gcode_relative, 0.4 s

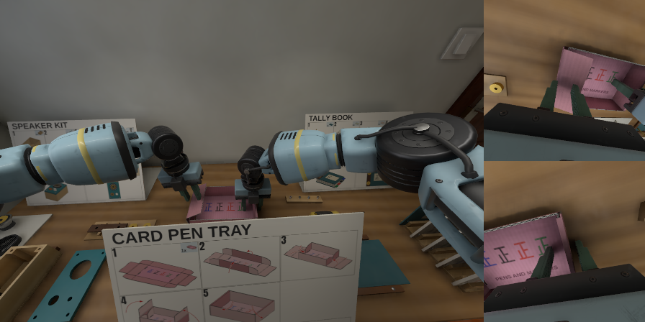R 555 -59 794, 0 -2 -100, -2 -100 2, 43. L 557 137 864, -1 -14 -99, -2 -99 14, 27. Base. Camera 211 -5 1282, 78 -4 -62, -5 -100 0

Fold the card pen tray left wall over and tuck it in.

T1 G91 G1 X0.0 Y0.0 Z0.0 A0.0 B0.0 C0.0 S43.9
T2 G91 G1 X-1.0 Y-11.6 Z-19.6 A6.6 B-0.6 C0.0 S26.8
